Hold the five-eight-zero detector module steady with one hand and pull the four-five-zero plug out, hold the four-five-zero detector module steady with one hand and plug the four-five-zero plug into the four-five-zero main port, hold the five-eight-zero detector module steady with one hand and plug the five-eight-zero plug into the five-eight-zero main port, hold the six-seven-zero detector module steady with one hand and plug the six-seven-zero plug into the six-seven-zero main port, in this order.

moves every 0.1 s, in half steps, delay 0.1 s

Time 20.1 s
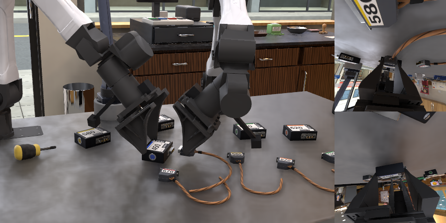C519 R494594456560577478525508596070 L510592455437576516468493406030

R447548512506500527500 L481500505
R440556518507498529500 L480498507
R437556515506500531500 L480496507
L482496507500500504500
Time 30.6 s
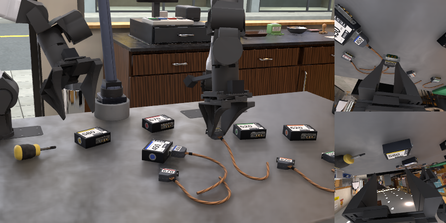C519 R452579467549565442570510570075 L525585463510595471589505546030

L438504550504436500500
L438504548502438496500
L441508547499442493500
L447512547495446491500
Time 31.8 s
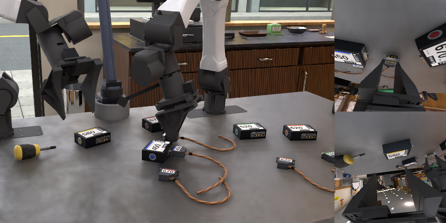C519 R452579467549565442570510570075 L502596480533593483535505594030

hold
L502510501
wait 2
L502506501
L502504501500500500515
L500504500
L498504499498500499500
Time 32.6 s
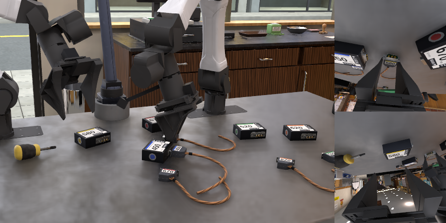C519 R452579467549565442570510570075 L503596480533593483535504594045

hold
L499502497
R498502499500502500500 L496490498499500502500
R500500500 L492478499
R500500500500500500500 L487460499498502504500
L487450501501506503500
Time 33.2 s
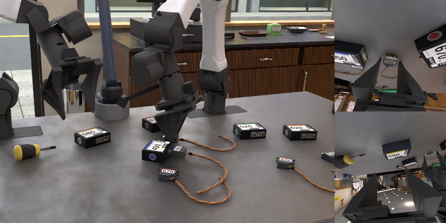C519 R452579467549565442571509570075 L502594480533593483535504594045

L491448505507516503500
R503500503 L497454512516528504500
R506506511 L500468520525544507500
R511516520499500502500 L504482521531558509504
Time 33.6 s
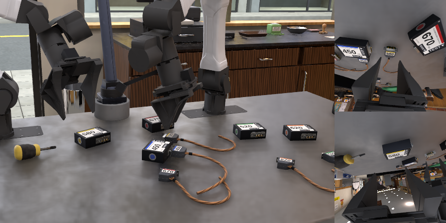C519 R452579468549565442571510570075 L501585482529595486547499589045

R516526529 L505488519532568511500
R517530531 L506490518530572515500
R513526525 L504494515527574518500
R506520516 L508496512522574520500
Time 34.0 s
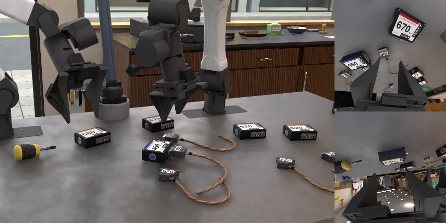C519 R455584473548566442570510570075 L502583485517598495581489558049

L509498508519574521500
L508500506517576522500
L510504507514576523500
L510504507511576526500
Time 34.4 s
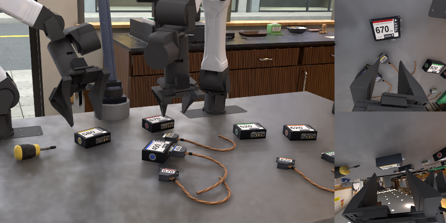C519 R455585474548566442570510570075 L504583487502600503599498511049

L512504503508574527500
L511506500505574530500
L508504497500574530500
L506504496495574533500
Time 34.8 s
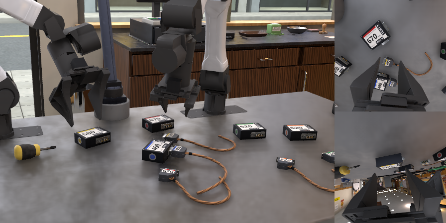C519 R455585474548566442570510570075 L505583487486599509591516463049

L505504493490574533500
L504506491486572533500
L501504487481572535500
L498504484478570536500
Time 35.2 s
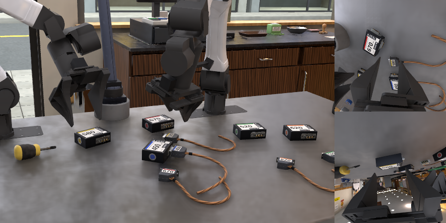C519 R455585474548566442570510570075 L506584486471595513558529424049

L496506483476568536500
L494508482472568536500
L494510482467566536500
L493510482465564537500
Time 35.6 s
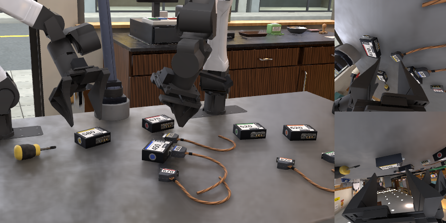C519 R455585474548566442570510570075 L506586483456588515512522403049

L490510483466558533500
L489510485467552532500
L492508488473538523500
L495504491480524516500
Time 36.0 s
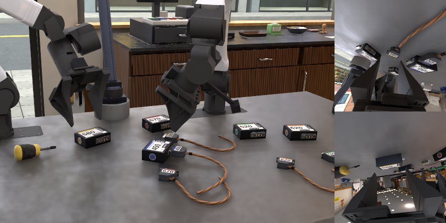C519 R455585474548566442570510570075 L504588479443581515473499404049

L496500494488512508500
hold
R500502500498500499500
hold
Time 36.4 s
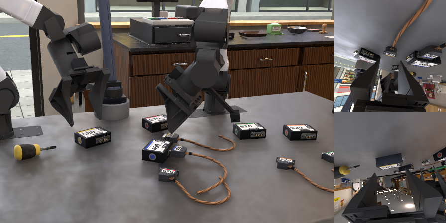C519 R455585474548566442570510570075 L503588478440579514466492406049

hold
hold
hold
R502510494508500492500 L493510506501502503500
R504518491514500487500 L485522509502504501500
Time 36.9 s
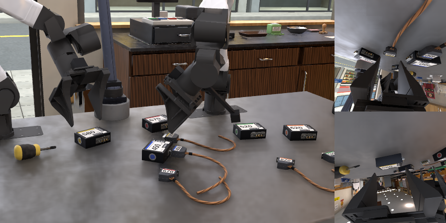C519 R456586474549566443571508570075 L503589479440579515466492406049

R503522493512500488500 L488530508
R504522495505500493500 L491532507
R506516502 L496530505
R507506503498500499500 L498524504
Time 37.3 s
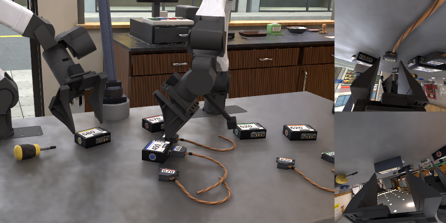C519 R456590473553566447571500571075 L501594480440579516465492407049

R506506502494500504500 L499516502
R502508501490500509500
R501506503489498511500
R502504501492500509500
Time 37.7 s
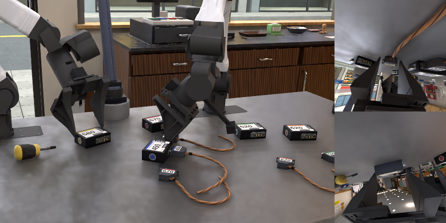C519 R457591473550565443570508571075 L501595480440579516465492407049

hold
hold
hold
R502498501500500500460 L499504502502500501460
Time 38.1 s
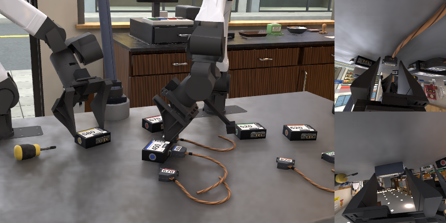C519 R457591473548566442570511570075 L501595480440579516465492407049

R502498501500500500460 L499504502502500501460
R501498503501500498460 L498504504502502501467
R501498503501500498490
R502498501501500498490
R502498501500500500490 L498504504503500499500
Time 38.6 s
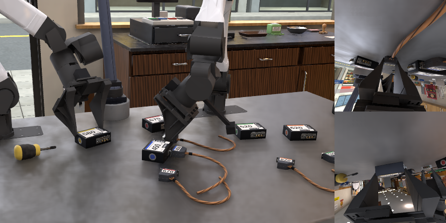C519 R457591473548566442570511570070 L501595480440579516464492407030

hold
L500504504
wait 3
L500490500500500500500
L499474497498500499500
L495452496497502501500
L494434493
L487414490497506501500
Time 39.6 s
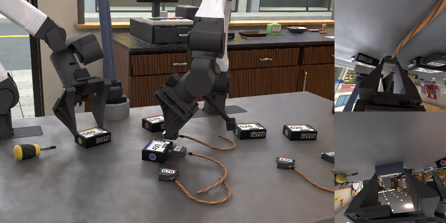C519 R457591473548566442570511570070 L501590479440579516464492407030

L478404486500510500500
L456402475500520500500
L434414465501530498500
L408454456501540498500
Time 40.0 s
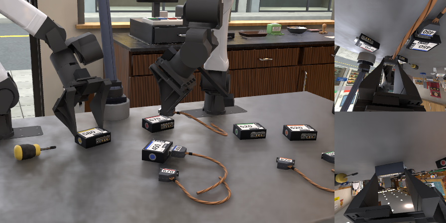C519 R457591473548566442570511570070 L495573475442579521456491411030

L389496455501546498500
L386544460499546497500
L398576470499540497500
L426596484501530498500
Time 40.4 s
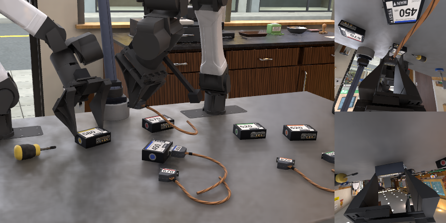C519 R457591473548566442570511570070 L475574467451579535433490427030

L453598493503520499500
L475578498501512498500
L489552500
L497528501
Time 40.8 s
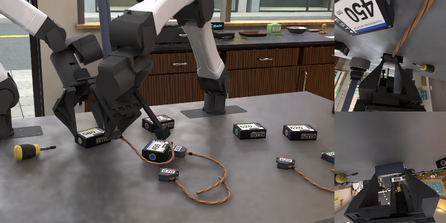C519 R457591473548566442570511570070 L467590465456579541424491435030

L499514502
hold
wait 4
R490510502502498505500 L493504506502500501500
R481520505504498510500 L488502508
